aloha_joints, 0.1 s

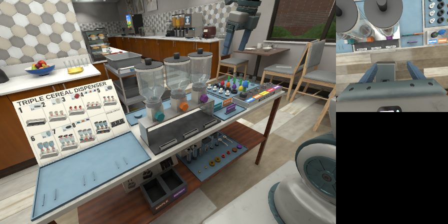R joints 8 3 -18 100 8 67 -33, 473 -168 399, 22 2 -98, 8 -100 0, 84. Torso joints 527. Base. Camera 42 337 502, 78 -37 -50, -47 -88 -7
[0.137, 0.047, -0.316, 1.741, 0.136, 1.173, -0.573, 0.76, 0.527, 0.000, 0.000, 0.000]

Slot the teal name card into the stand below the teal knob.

[0.192, 0.148, -0.343, 1.733, 0.222, 1.068, -0.696, 0.81, 0.527, 0.000, 0.000, 0.000]
